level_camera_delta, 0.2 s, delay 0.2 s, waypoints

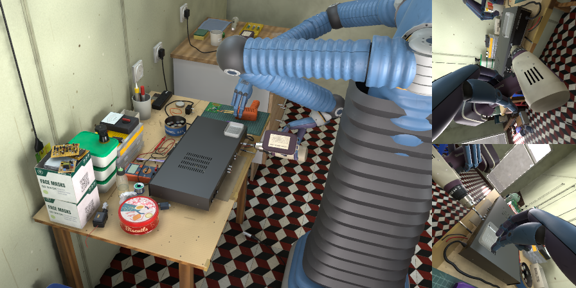R 124 939 1517, -20 96 -21, -34 -27 -90, 20, tips 15 24 145, 23 59 142, 6 59 142, -9 32 71. L 301 957 1271, -26 82 -51, 95 12 -30, 35, tips 11 -16 146, 22 -70 142, 6 -62 142, -9 -69 138. Camera 1071, 2 59 81, 100 -3 0

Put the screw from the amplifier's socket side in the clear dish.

R497522497498499504501t500499500i500499499m500500499r500500499 L498496502502499502485t503471498i499515495m500507496r499506499
